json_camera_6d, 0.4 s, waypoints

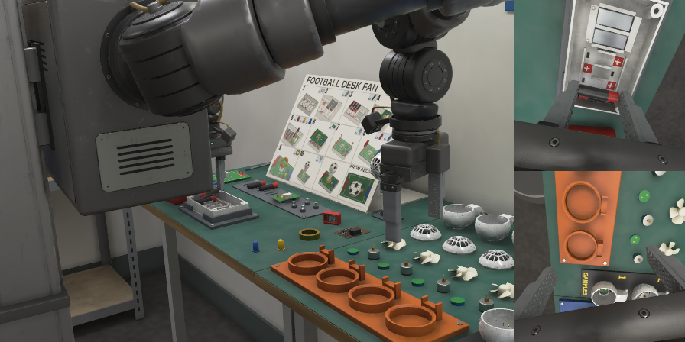R 227 71 926, 6 97 25, 67 -23 70, 110. L -111 37 1506, 5 97 25, -87 17 -47, 49. Base. Camera 469, -6 -97 -25
{"right": {"position": [0.227, 0.071, 0.926], "rotation": [-0.738, -0.124, 0.663, 0.672, -0.227, 0.705], "gripper": 0.110}, "left": {"position": [-0.111, 0.037, 1.506], "rotation": [0.496, 0.191, -0.847, -0.867, 0.166, -0.470], "gripper": 0.049}, "base": [0.000, 0.000, 0.000]}

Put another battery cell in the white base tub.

{"right": {"position": [0.227, 0.071, 0.927], "rotation": [-0.738, -0.125, 0.663, 0.672, -0.227, 0.705], "gripper": 0.110}, "left": {"position": [-0.108, 0.050, 1.510], "rotation": [0.503, 0.189, -0.843, -0.860, 0.015, -0.510], "gripper": 0.041}, "base": [0.000, 0.000, 0.000]}
